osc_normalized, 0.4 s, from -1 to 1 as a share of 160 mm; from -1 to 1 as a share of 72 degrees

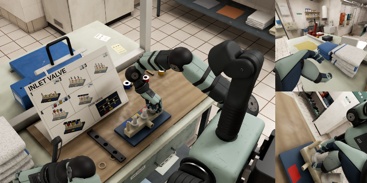R 428 -159 75, 0 0 -100, -99 -17 0, 31, tips 12 17 104, 20 60 106, 5 61 106, -8 34 56. L 481 440 268, 63 -31 -71, -45 -89 0, 44, tips 13 -11 104, 19 -67 105, 5 -68 105, -8 -33 56. Camera -71 648 1060, 43 -59 -68, -81 -59 0

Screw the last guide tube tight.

[-0.001, 0.000, -0.003, 0.000, -0.002, -0.052, 0.68, 0.012, 0.108, -0.030, -0.004, -0.044, -0.017, 0.000, -0.044, -0.021, 0.003, 0.000, -0.017, 0.000, 0.000, 0.000, 0.000, 0.000, 0.000, -0.10, 0.000, 0.000, 0.000, 0.000, 0.000, 0.000, 0.000, 0.000, 0.000, 0.000, 0.000, 0.000]
